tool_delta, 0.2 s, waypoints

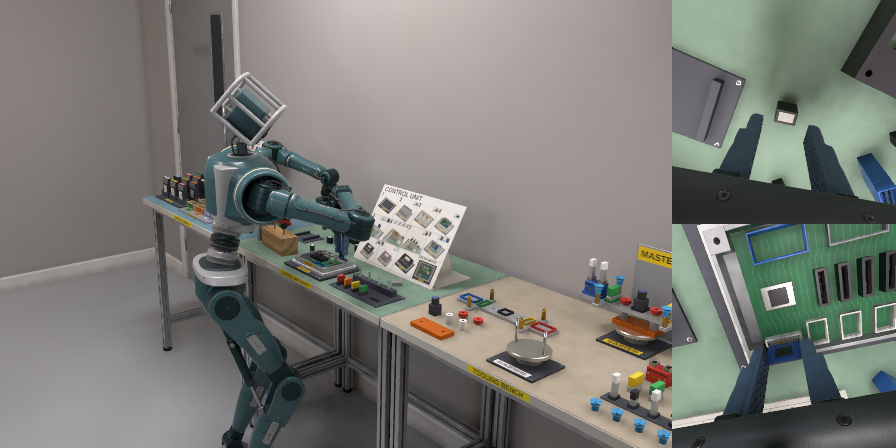R 18 811 2428, 0 100 1, -60 -1 80, 31. L -28 816 2726, 0 100 0, 74 0 -67, 39. Base. Camera 880, 0 28 96, 100 0 0

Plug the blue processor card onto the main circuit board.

R500500506500500500492 B500500500
